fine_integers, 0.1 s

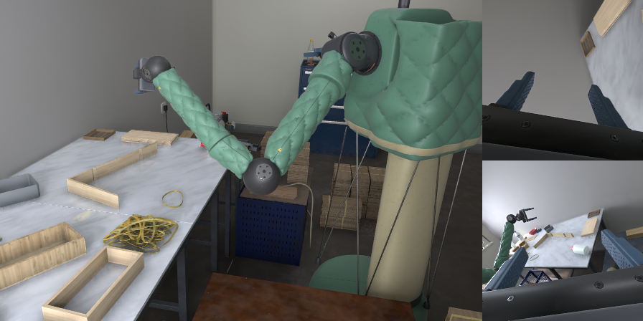R 612 -51 1178, 22 97 -7, 93 -23 -30, 110. L 511 859 1127, 94 6 -33, -34 17 -93, 81. Camera -1003 1295 1426, 80 -47 -37, -50 -87 3
61215,-5093,117829,-15338,-8854,-11179,11000,51058,85891,112742,-13242,15109,-8695,8100

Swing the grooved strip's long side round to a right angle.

61211,-5124,117848,-15323,-8852,-11194,11000,49223,89367,109128,-16077,14344,-10085,7600
